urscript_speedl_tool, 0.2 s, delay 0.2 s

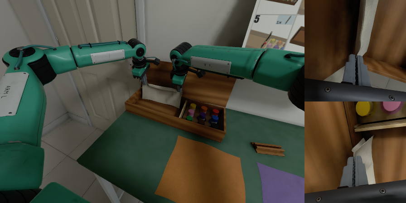R 145 331 562, 14 94 31, -40 34 -85, 2. L -44 333 646, 14 95 28, -40 31 -86, 2. Base. Head 22 36. Camera 462, 0 59 81, 100 0 0

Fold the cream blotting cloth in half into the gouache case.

speedl(in_tool([-0.003, 0.061, 0.011, -0.34, -0.01, 0.01]), a=5) # right
rq_move(252) # right
speedl(in_tool([0.003, 0.058, 0.014, -0.32, 0.00, 0.00]), a=5) # left
rq_move(255) # left
set_base([0.000, 0.000, 0.00])
set_head([0.00, 0.00])
